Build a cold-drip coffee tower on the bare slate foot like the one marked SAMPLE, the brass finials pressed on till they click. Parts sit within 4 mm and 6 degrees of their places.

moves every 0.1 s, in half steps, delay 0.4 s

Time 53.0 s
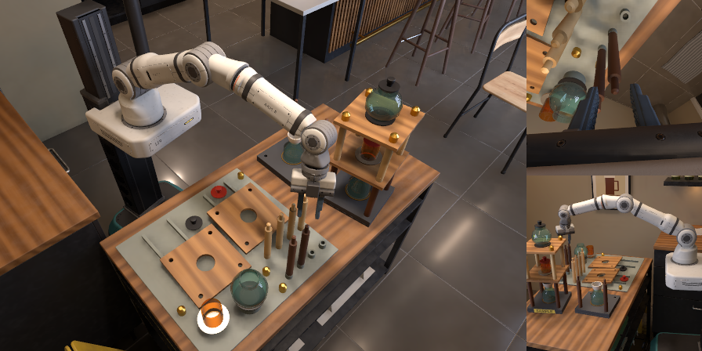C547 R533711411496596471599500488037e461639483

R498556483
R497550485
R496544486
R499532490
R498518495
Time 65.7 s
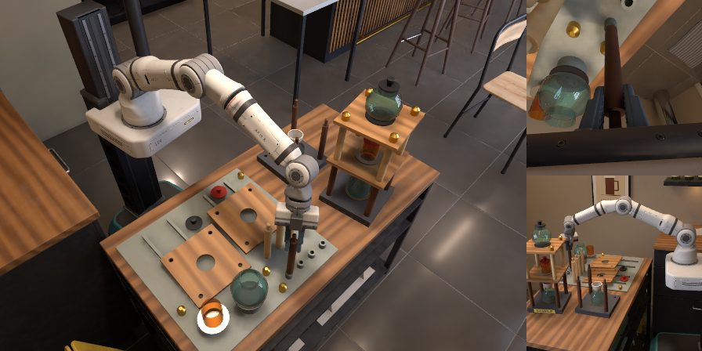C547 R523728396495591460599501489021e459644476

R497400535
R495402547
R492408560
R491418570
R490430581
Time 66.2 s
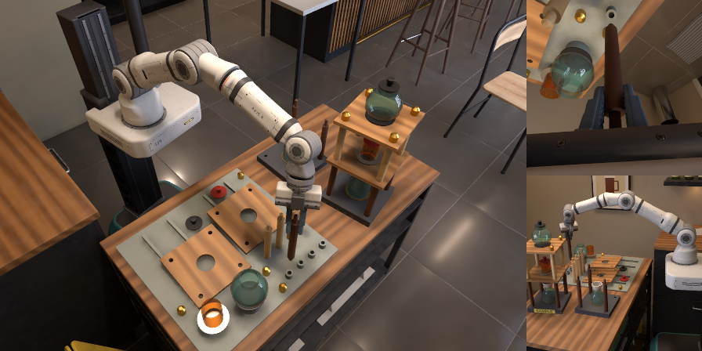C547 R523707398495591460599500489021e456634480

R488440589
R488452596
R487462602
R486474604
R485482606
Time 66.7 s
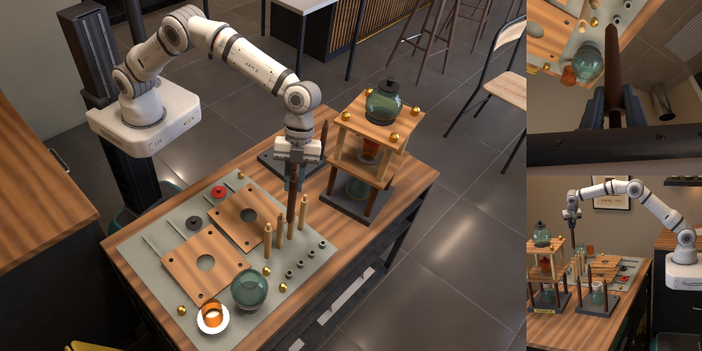C547 R521684415495591460599500489021e449617493

R487492607
R489500608
R487508607
R487516607
R486522604
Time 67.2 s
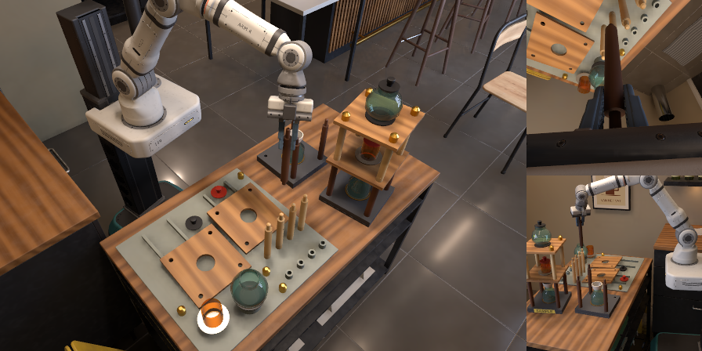C547 R517675439495591459599500489021e439602510

R487526602
R487532602
R488538601
R489542599
R488546596
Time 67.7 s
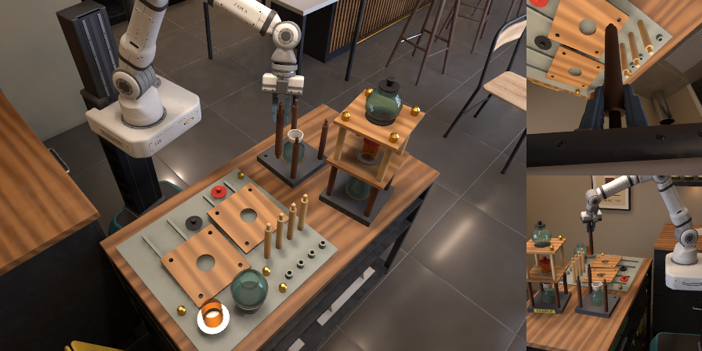C547 R513677471495591459599500489021e431595523

R488550596
R487556593
R488558589
R489560583
R491558570
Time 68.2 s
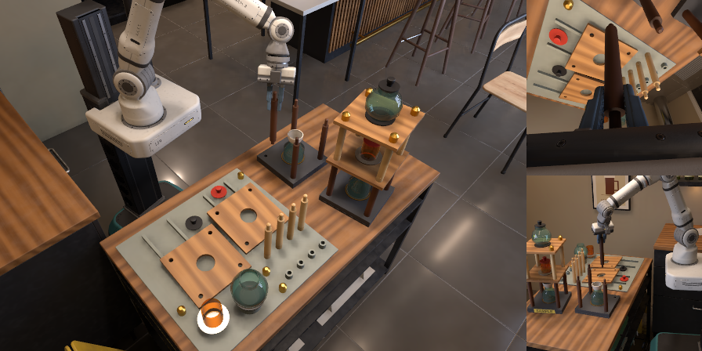C547 R509687496495591459599500489021e428593532

R493554553
R495542534
R495530518
R499516506
hold
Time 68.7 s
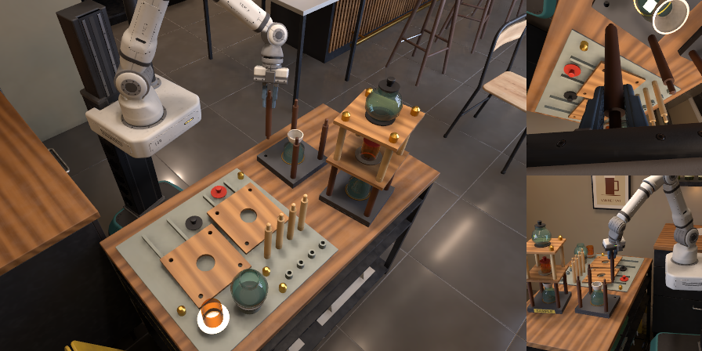C547 R505704521495591459599501489021e433595539

R500500500
hold
hold
R498510495
R498522487
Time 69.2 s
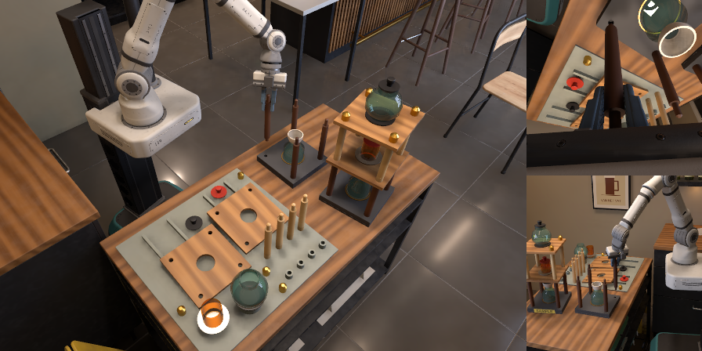C547 R504711526495591459599501489021e437597542

R496540477
R497550476
R497548480
R499540490
R497528496
R500520500
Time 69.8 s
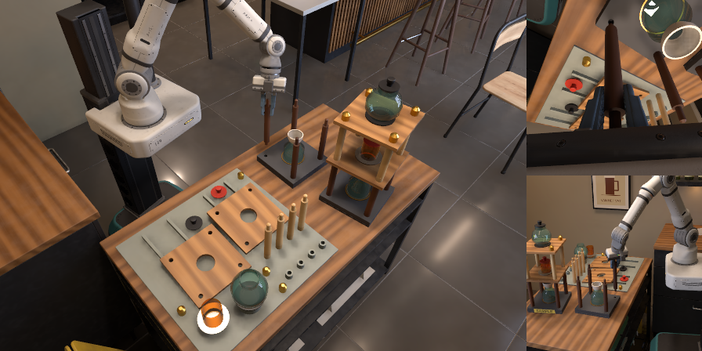C547 R504716524495591459599501489021e439598541

R500518500
R500520500
R500520500
R500518500
R500510500
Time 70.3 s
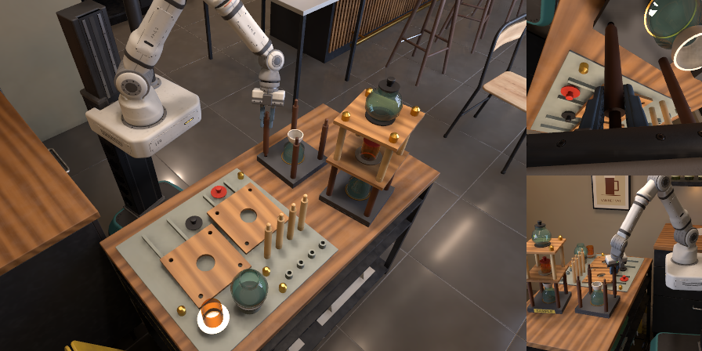C547 R504726521495591459599501489021e445602540

hold
hold
R500500500500500500540
R500500500500500500540
R500500500500500500540
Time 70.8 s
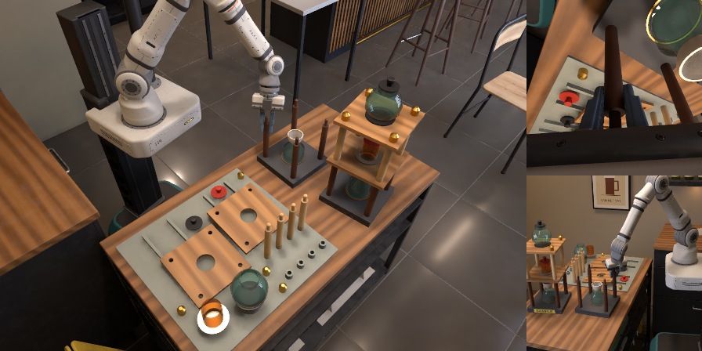C547 R503730521495591459599501489021e448604540

R500500500500500500540
R500500500500500500540
R500500500500500500540
R500500500500500500533
hold
hold
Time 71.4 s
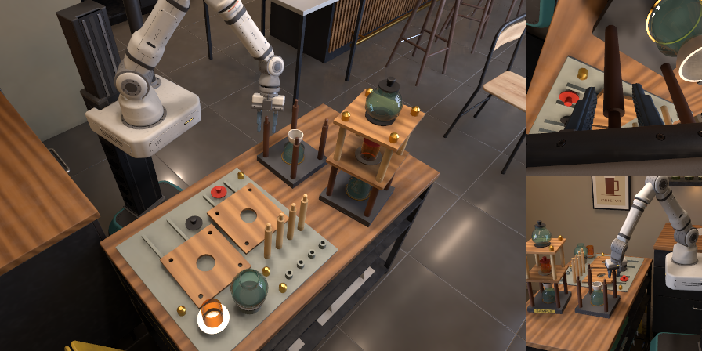C547 R504730521495591459599501489047e448604540

hold
hold
hold
hold
hold
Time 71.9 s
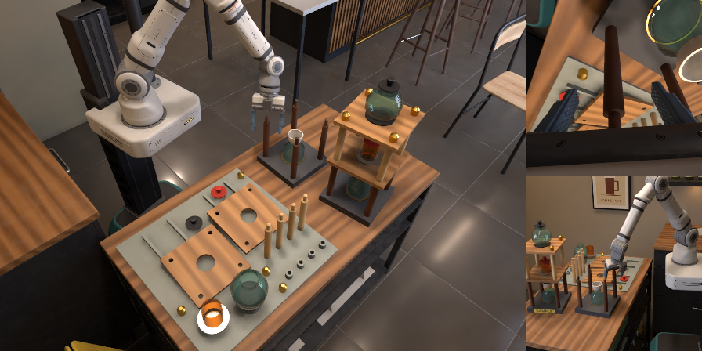C547 R504730521495591459599501489089e448604540

R499498502
R500490504
R500478509
R500458512500502500500
R496444507503506499500
R482458470509514500500
R468484430513520501500
R463508409515524501500
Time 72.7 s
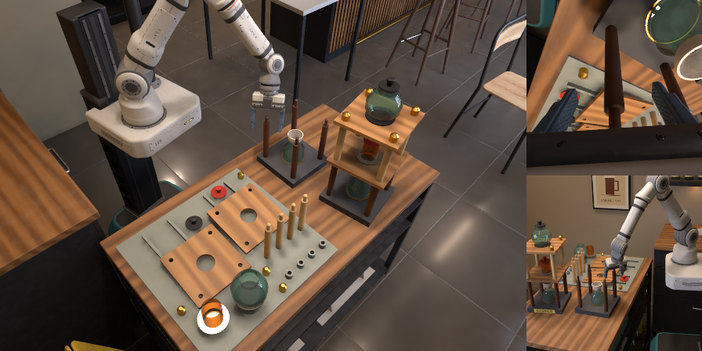C547 R504729522495591460599501489089e447603541

R463522409516526500500
R462532411516528500500
R465536410517530498500
R468536414518532496500
R468538416518532496500
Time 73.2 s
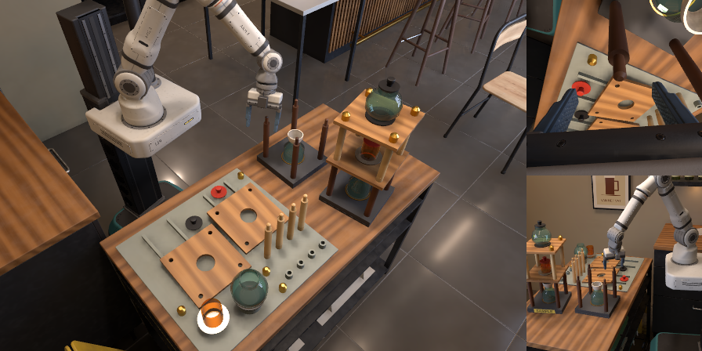C547 R498721511489594469597503475089e440599533

R468540414519530494500
R470540413517528494500
R470540417515526494500
R472538423512522495500
R477532435507518495500
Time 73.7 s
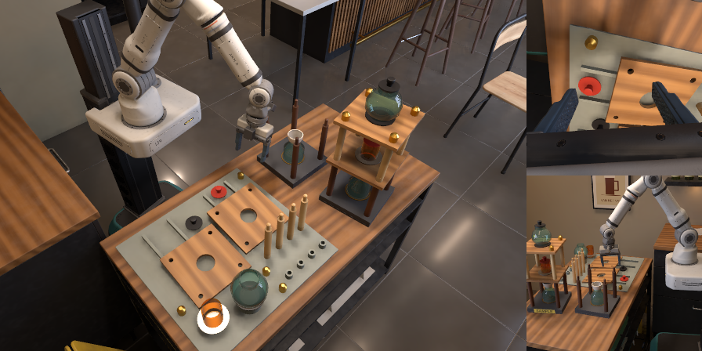C547 R490729489485598487587507452089e441602516

R481526448505514496500
R489518466504508497500
R494510478503504499500
R497504489
hold
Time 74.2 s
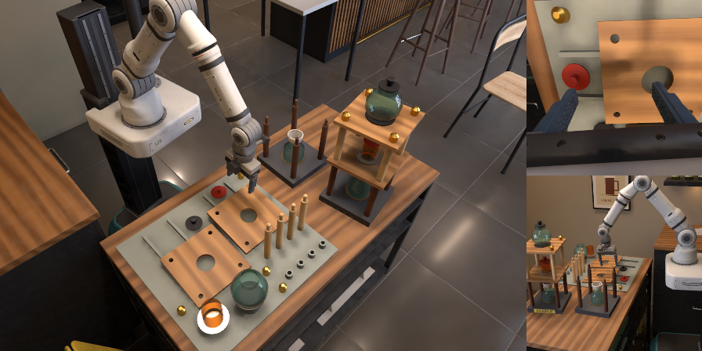C547 R482741465490599506573512432089e442609497

hold
hold
hold
R499508502
R498518504
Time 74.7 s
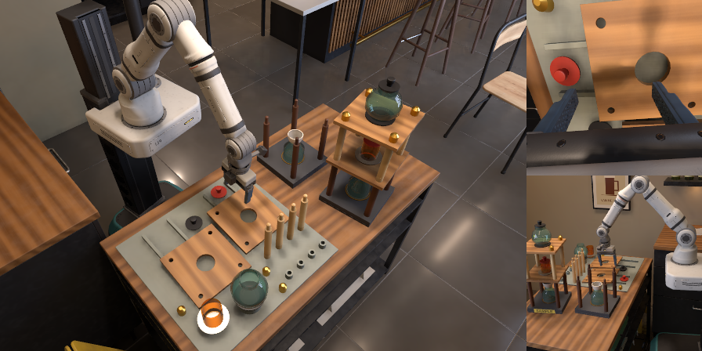C547 R481744460491599509570512429089e442612492

R498534504501500498500
R498546504
R495556504
R494558506
R494552506
R495544504
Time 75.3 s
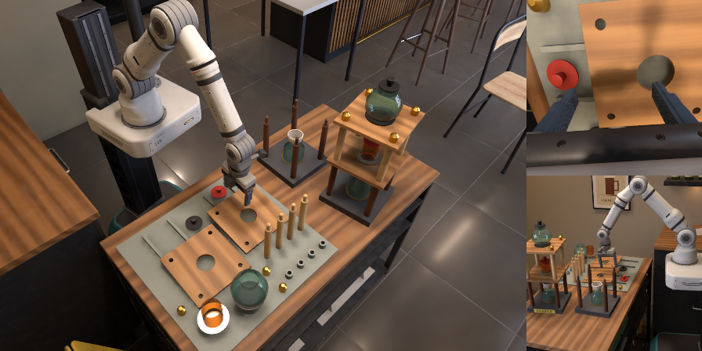C547 R480749461492599509570512430089e443614491

R498532504
R499520502
R500508500
hold
hold
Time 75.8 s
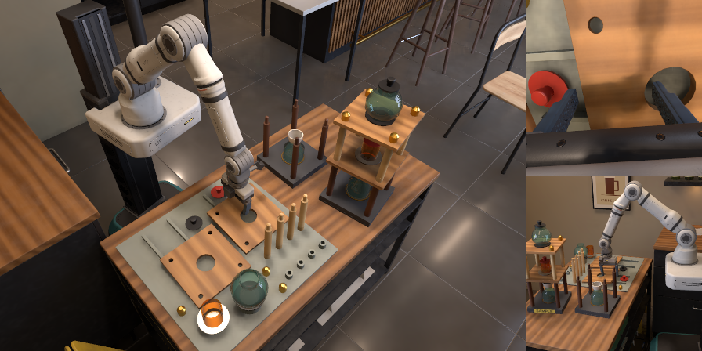C547 R479763462492599509570512430089e449622486

R500500500500500500460
R500500500500500500460
R500500500500500500460
R500498500500500500460
R500498500500500500460
R500498500500500500460
R500498500500500500490
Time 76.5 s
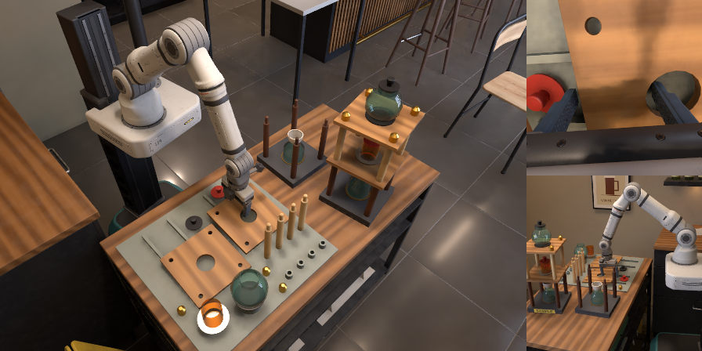C547 R479765462492599509570512430087e450624485

R500488500500500500490
R500476500500500500490
R500464500
R499454502498500499500
R503438506
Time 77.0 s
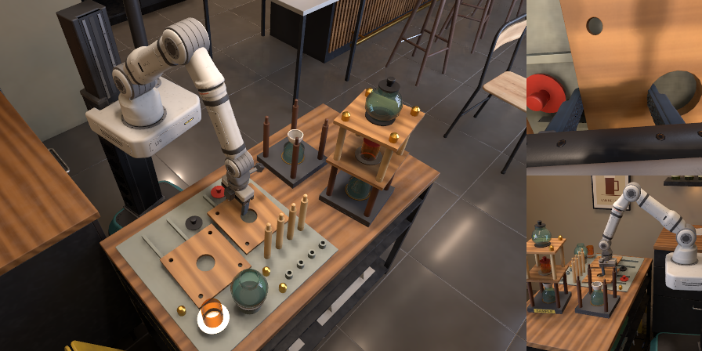C547 R479765462492599509570512430071e450624485

R507422513
R513410526496500498500
R523402538497502496500
R529402548497502496500
R532408554
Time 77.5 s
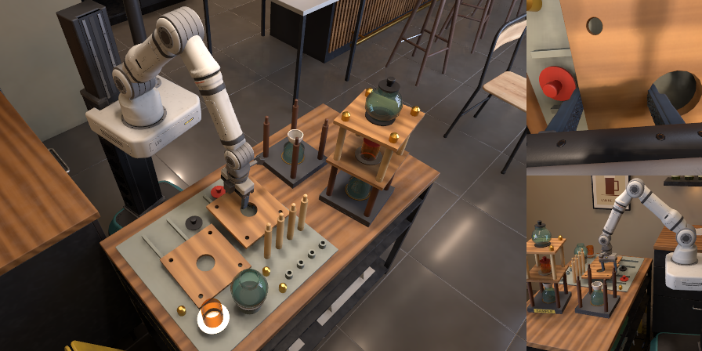C547 R479755462492599509570512429071e446617489

R535414560497500496500
R538418564497500496500
R539422570497500496500
R543428572497500496500
R545434575497500496500
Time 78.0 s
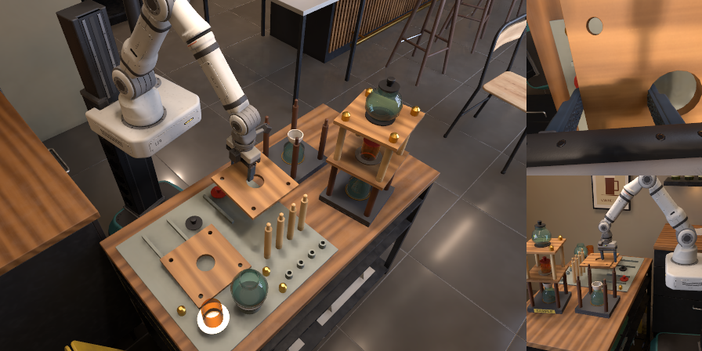C547 R485730473493600507569510429071e437603504

R548438579497502496500
R550446583497502496500
R550452587497500496500
R551462590497500496500
R553470591497500496500
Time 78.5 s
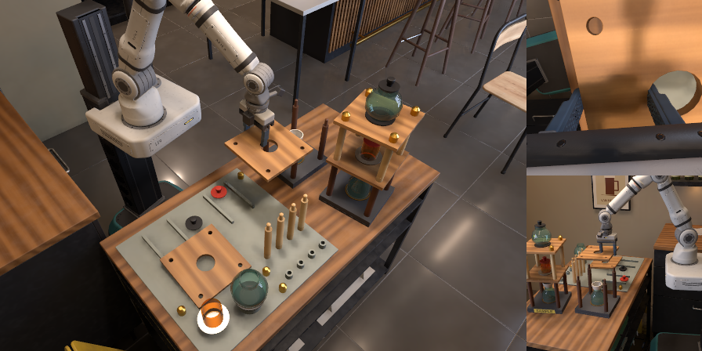C547 R496710492496600504570506428071e430595519

R553484591497500496500
R553496586
R542508573499500497500
R532518554
R518520533
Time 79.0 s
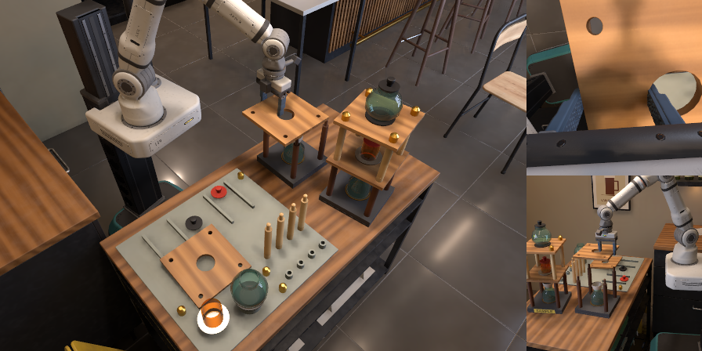C547 R509698516498600502569503428071e430594529

R510516515498500499500
R503510504
hold
R498498499499500497500
hold
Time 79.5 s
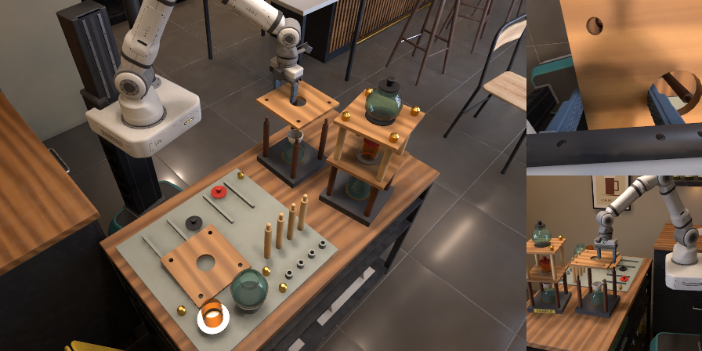C547 R519701534499600501569501428071e438597535

hold
R500508500498500499500
R500520500
R502536501
R502546501
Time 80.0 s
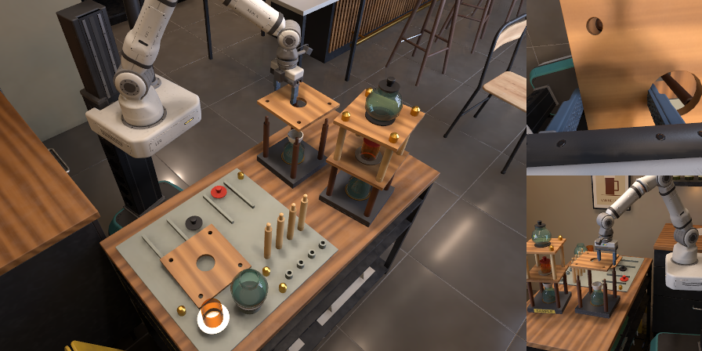C547 R519703534500600500569501427071e438598535

R500544500
R498532499
R498520499
R500514500
R500516500
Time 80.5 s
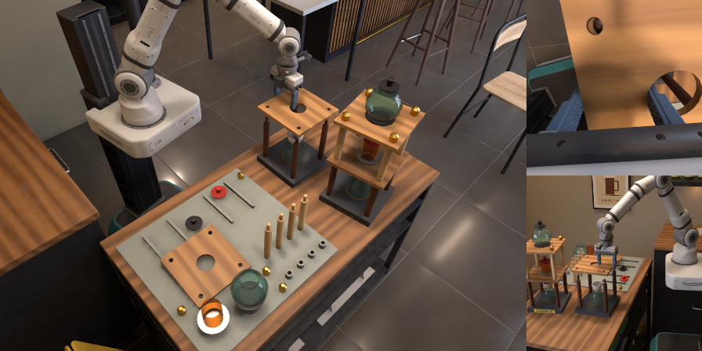C547 R520710534499600500569500428071e442600535

R500520500
R500522500
R498524499
R498520499
R500516500
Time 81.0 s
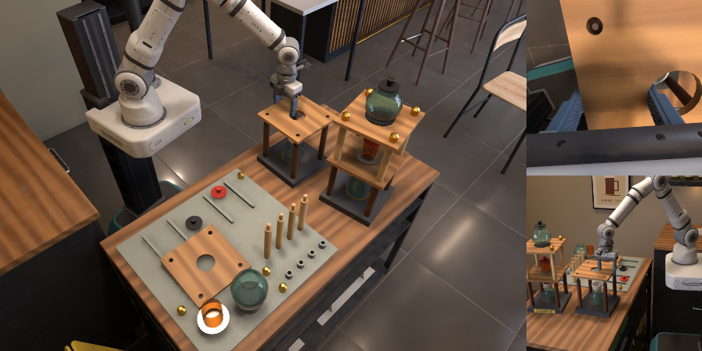C547 R520716534500600500569500427071e445602535

hold
hold
hold
R500500500500500500514
hold
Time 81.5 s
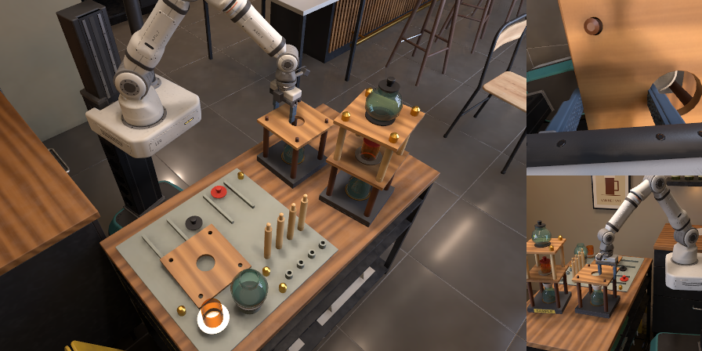C547 R519723534500600500569500427071e448604535

hold
hold
R500498500
R500488500
R499474497
R496452491
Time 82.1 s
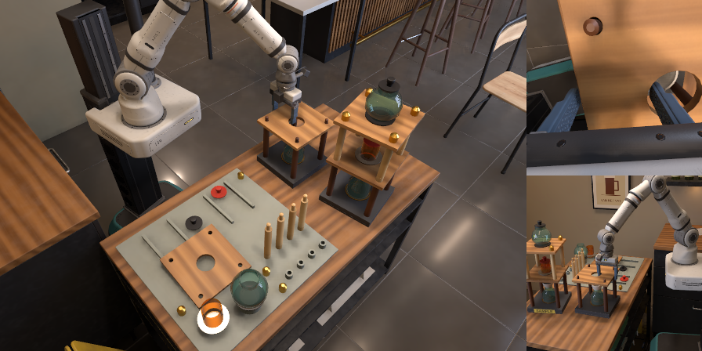C547 R520724534499600500569500427085e449604535

R493436476
R483440443499498502500
R473456412
R467470398497498501500
R468478393496498503500
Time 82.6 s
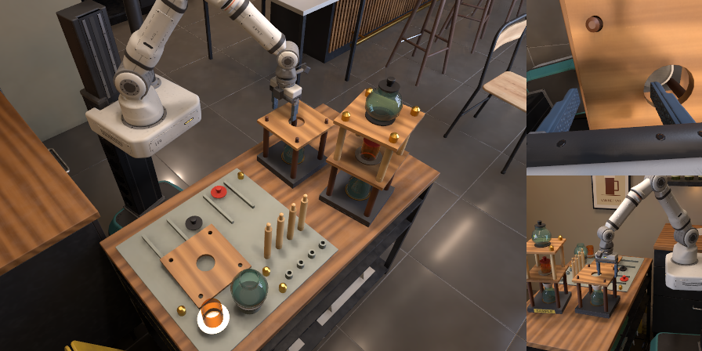C547 R519718533500600500569500428085e446602535

R468482393
R468488391498498504500
R468492391496496503500
R468494393496496503500
R468498393496496503500
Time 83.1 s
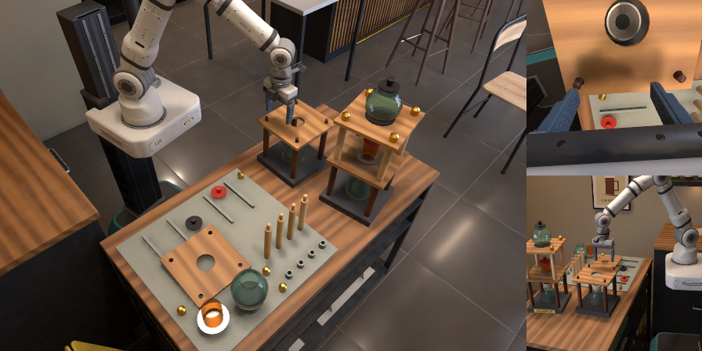C547 R514707514499600499570500429085e437597527

R467500390496496503500
R467502390496498503500
R468504393496498503500
R468508393496496503500
R468510391496496503500
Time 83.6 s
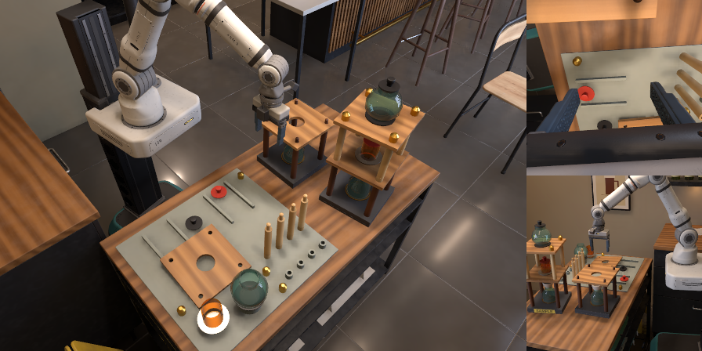C547 R506704485497600498572501431085e434598516

R468512391495496504500
R468514393
R469516394496496503500
R468518393496496503500
R468520393496496503500
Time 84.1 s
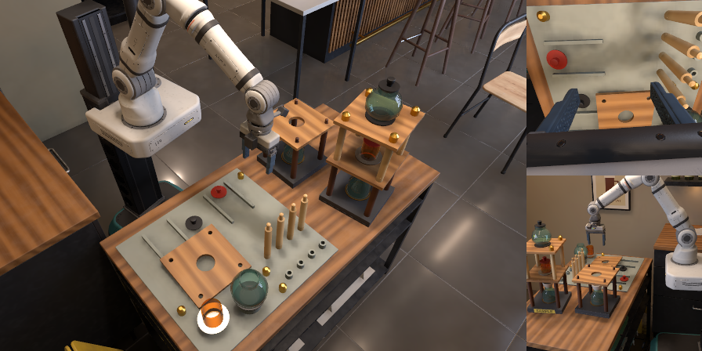C547 R497706455495600495574501433085e434602503

R468524396496498503500
R468526396495498502500
R469526394495496502500
R468528396496496503500
R470532397
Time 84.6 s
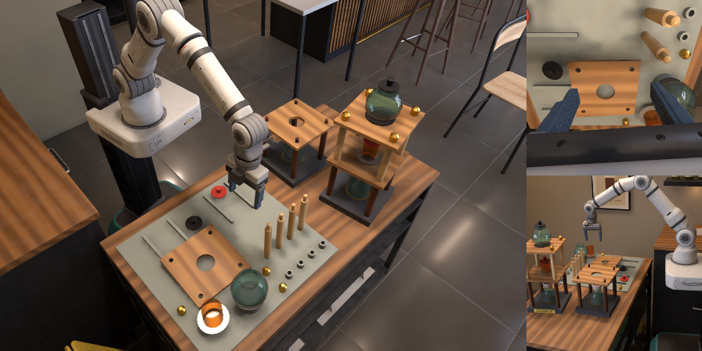C547 R488711423492599492577501436085e435611488

R470536397497498501500
R469538399496496503500
R469540403
R472540409497498501500
R478540424496498500500
